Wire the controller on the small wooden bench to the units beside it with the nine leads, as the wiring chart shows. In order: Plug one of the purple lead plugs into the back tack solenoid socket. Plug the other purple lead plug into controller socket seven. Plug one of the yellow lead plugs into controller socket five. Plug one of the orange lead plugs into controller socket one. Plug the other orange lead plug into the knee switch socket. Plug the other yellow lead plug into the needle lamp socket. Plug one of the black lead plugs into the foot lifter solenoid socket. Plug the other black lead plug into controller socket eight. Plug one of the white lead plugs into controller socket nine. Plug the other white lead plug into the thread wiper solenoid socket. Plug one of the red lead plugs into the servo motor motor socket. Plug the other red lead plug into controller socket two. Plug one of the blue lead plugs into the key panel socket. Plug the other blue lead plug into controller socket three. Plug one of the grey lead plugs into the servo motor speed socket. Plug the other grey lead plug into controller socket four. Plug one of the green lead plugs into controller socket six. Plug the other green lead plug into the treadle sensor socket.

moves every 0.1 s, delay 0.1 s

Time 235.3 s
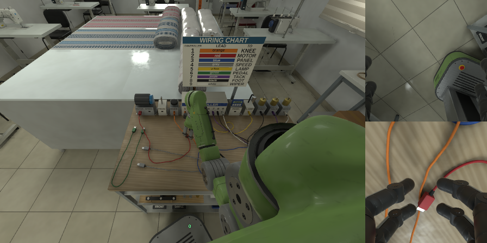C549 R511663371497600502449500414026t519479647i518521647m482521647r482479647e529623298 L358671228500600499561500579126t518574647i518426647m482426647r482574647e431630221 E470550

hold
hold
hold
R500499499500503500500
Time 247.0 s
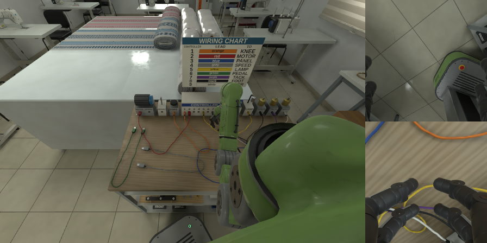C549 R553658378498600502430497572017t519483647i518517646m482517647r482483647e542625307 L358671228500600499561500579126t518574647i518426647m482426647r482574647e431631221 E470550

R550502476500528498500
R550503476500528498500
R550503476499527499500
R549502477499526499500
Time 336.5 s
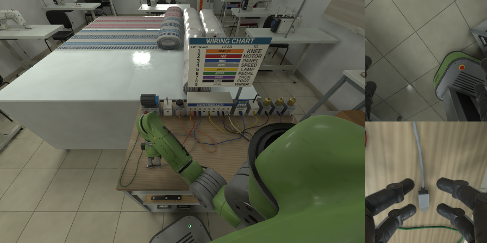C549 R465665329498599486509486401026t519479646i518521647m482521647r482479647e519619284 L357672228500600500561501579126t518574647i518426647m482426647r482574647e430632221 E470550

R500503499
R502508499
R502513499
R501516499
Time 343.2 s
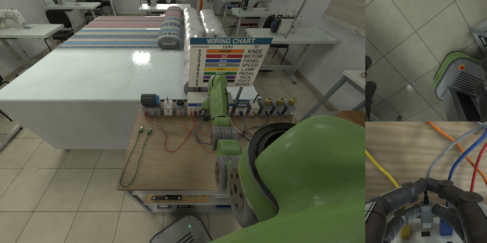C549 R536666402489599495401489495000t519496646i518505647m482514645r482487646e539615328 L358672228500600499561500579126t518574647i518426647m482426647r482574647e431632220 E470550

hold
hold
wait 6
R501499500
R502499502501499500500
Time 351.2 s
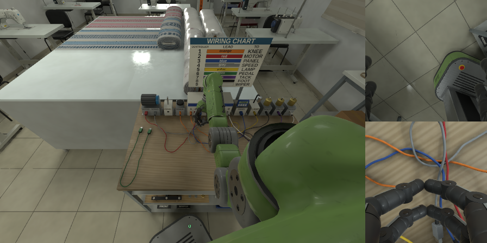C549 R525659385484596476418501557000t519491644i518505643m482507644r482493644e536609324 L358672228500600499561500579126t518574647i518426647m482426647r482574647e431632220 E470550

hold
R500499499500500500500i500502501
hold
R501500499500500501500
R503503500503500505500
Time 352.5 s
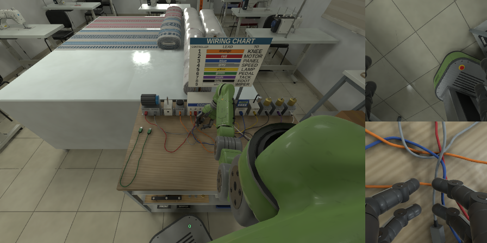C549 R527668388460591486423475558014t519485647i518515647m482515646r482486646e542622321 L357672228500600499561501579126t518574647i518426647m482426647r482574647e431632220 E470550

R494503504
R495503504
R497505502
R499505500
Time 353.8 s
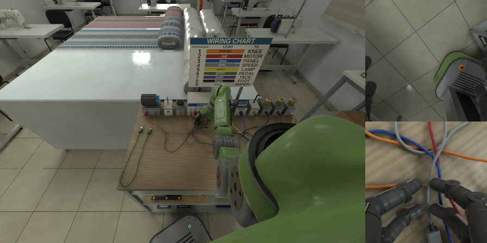C549 R525672390460591487423474558006t519489647i518511647m482511647r482489647e542622322 L358672228500600499561501579126t518574647i518426647m482426647r482574647e431632220 E470550

Rt500505500i500494500m500494500r500505500
Rt500505500i500494500m500494500r500505500
R500499499t500505500i500494500m500493499r500506500
R500498499t500506500i500493499m500493499r500507499
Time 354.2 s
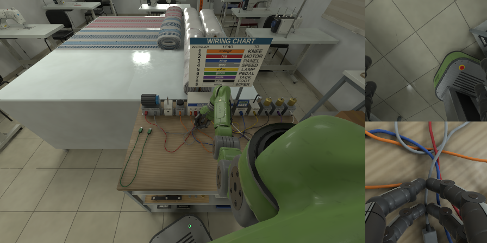C549 R525672390460591487423475558000t519493647i518507648m482507648r482492648e542622322 L358672228500600499561500579126t518574647i518426647m482426647r482574647e431632220 E470550

R500495499t500506499r500508498
R500491498499500499500t500510495i500485493m500484493r500514493
R500487498498500497500t500520489i500470483m500470483r500529484
R499484497497500495500t500529481i500458470m500459469r500540471
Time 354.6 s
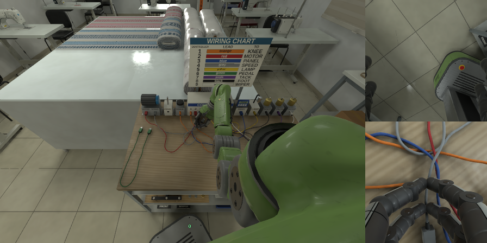C549 R524669390461591486422476558000t519495648i518506649m482505649r482493648e541622322 L358672228500600499561501579126t518574647i518426647m482426647r482574647e431632220 E470550

R498482497496500494500t500530479i500456466m500457466r500542468
R498483497495500494500
R499486497496500495500
R500490497497500497500
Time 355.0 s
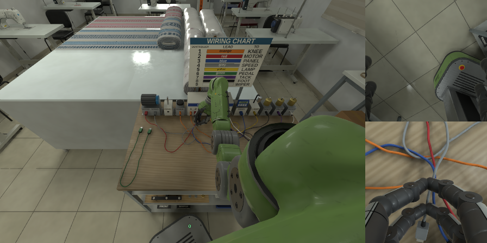C549 R524662389469593481421486559000t519497647i518506648m482504648r482495647e539616325 L358672228500600499561501579126t518574647i518426647m482426647r482574647e431632220 E470550

R500495498498500498500t500529481
R500497499
hold
hold
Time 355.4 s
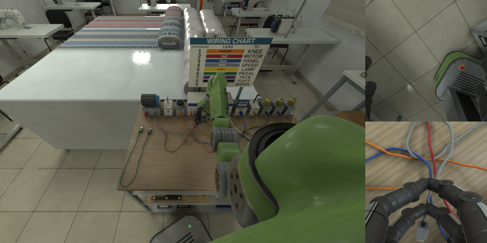C549 R524660389472593479421490560000t519497647i518506648m482504648r482495647e538613326 L358672228500600499561501579126t518574647i518426647m482426647r482574647e431632220 E470550

hold
hold
hold
hold
hold
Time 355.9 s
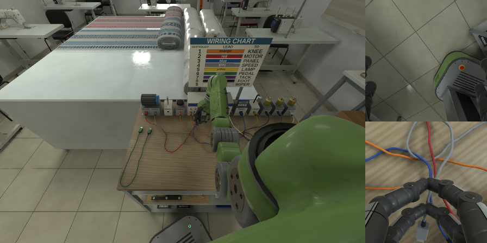C549 R524660389472593479421490560000t519497647i518506648m482504648r482495647e538613326 L358672228500600499561500579126t518574647i518426647m482426647r482574647e431632220 E470550

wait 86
R499497497501498499500
R496493494502495497500
R491488491504490495500
R486485489506485493500
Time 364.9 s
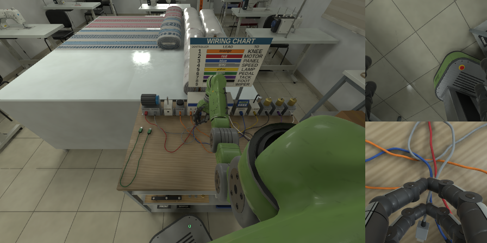C549 R523659388474594479418490557000t519497647i518506648m482504648r482495647e537612324 L358672228500600499561501579126t518574647i518426647m482426647r482574647e431632220 E470550

R481485487506478493500
R477488487506474493500
R474492488506471495500
R472495489505468496500
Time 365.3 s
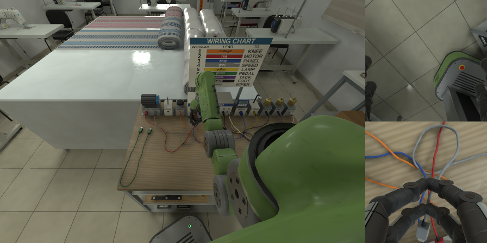C549 R516654383490598483404495528000t519497647i518506648m482504648r482495647e530608319 L358672228500600499561501579126t518574647i518426647m482426647r482574647e431632221 E470550

R472497488504467497500
R473498486504467498500
R474500483503467498500
R475501479503467498500
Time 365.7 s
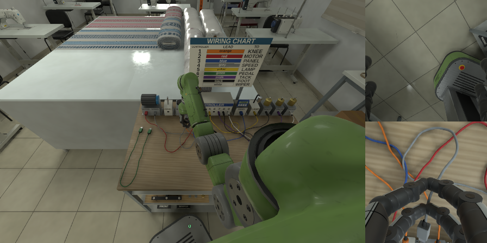C549 R504652378502599489402500479000t519497647i518506648m482504648r482495647e523607312 L358672228500600499561501579126t518574647i518426647m482426647r482574647e431632220 E470550

R476502476502467498500
R477503475502467498500
R478504474502467499500
R479506472502467499500
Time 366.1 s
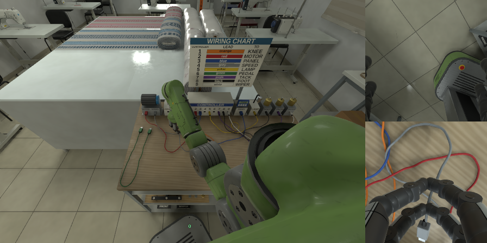C549 R493653369510599496425505434000t519497647i518506648m482504648r482495647e520608303 L358672228500600499561500579126t518574647i518426647m482426647r482574647e431632221 E470550

R481508471503468499500
R483510469503469499500
R485512468503470499500
R487513467502470499500
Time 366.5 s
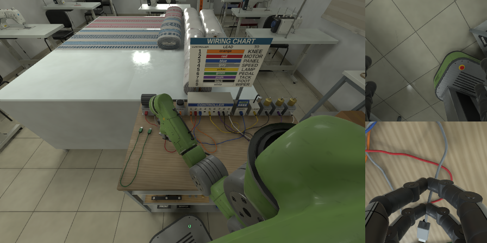C549 R484657356511599506466510407000t519497647i518506648m482504648r482495647e520612291 L358672228500600499561500579126t518574647i518426647m482426647r482574647e431632221 E470550

R489515469502473500500
R491516473502477501500
R493517478501481501500
R496518482500486502500
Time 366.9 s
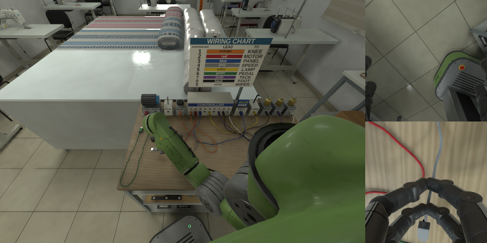C549 R478663343508599514506514401000t519497647i518506648m482504648r482495647e525617280 L358672228500600499561500579126t518574647i518426647m482426647r482574647e431632221 E470550

R498516487500491502500
R500514492500495502500
R501511496
R501508498499499501500
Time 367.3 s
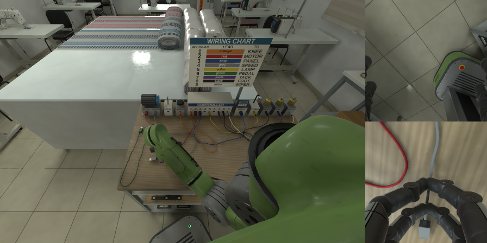C549 R477671338503599515522514403000t519497647i518506648m482504648r482495647e529621275 L358672228500600499561500579126t518574647i518426647m482426647r482574647e431632221 E470550

R501506498499499501500
hold
hold
R501500500
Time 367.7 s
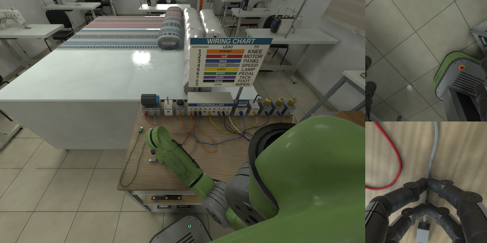C549 R477673337502599515523514404000t519497647i518506648m482504648r482495647e530622274 L358672228500600499561500579126t518574647i518426647m482426647r482574647e431632221 E470550

hold
hold
hold
hold
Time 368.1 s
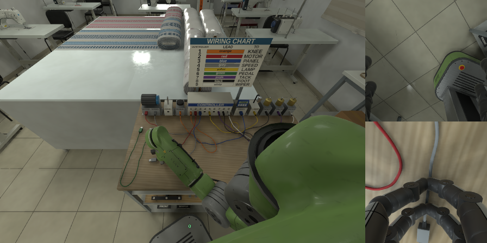C549 R477674337502599515523514404000t519497647i518506648m482504648r482495647e530622275 L358672228500600500561500579126t518574647i518426647m482426647r482574647e431632221 E470550

hold
hold
hold
hold
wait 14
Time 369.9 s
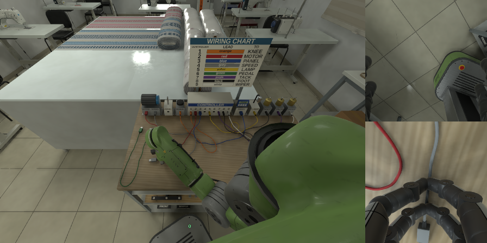C549 R477674337502599515523514404000t519497647i518506648m482504648r482495647e530622275 L358672228500600499561500579126t518574647i518426647m482426647r482574647e431632221 E470550

hold
hold
hold
hold
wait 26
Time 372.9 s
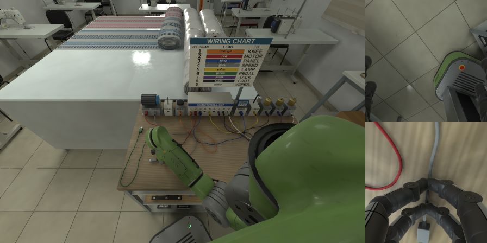C549 R477674337502599515523514404000t519497647i518506648m482504648r482495647e530622275 L358672228500600499561500579126t518574647i518426647m482426647r482574647e431632221 E470550

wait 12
Ri500457467m500458467r500541469
Rt499520486i500466476m500468476r500532478
Rt500501496i500491492m500493492r500508493
Rt500485500i500512498m500514498r500488499
Rt500484500i500516499m500517499r500483500
Rm500519500r500481501
Rm500510501r500490501
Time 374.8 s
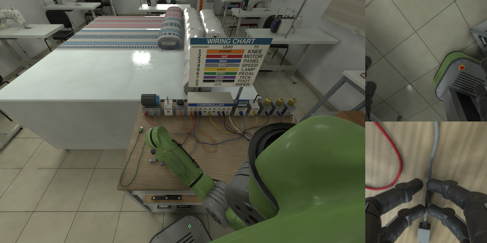C549 R477674337502599515523514404011t519485646i518512646m482512646r482488646e530622275 L358672228500600499561500579126t518574647i518426647m482426647r482574647e431632221 E470550

Rm500503500r500497500
Rr500501500
R501499499m500498500
R501497499
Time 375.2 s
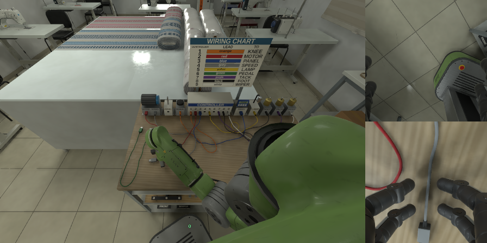C549 R477674337502599515523514404026t519479646i518521646m482522646r482478646e530622275 L358672228500600499561500579126t518574647i518426647m482426647r482574647e431632221 E470550

R500495499499500501500
R498493500497501501500
R493491500493503501500
R488489500488504501500
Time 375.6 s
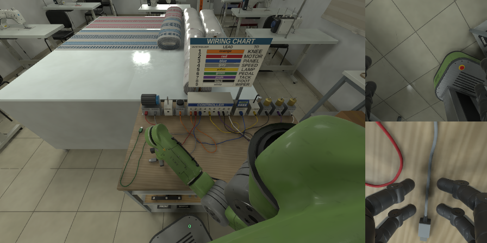C549 R475671337501599511521511403026t519479646i518521646m482521646r482479646e529622276 L358672228500600500561500579126t518574647i518426647m482426647r482574647e431632221 E470550

R486490500486505502500
R485491500486505502500
R489493499489504502500
R493494499492503502500
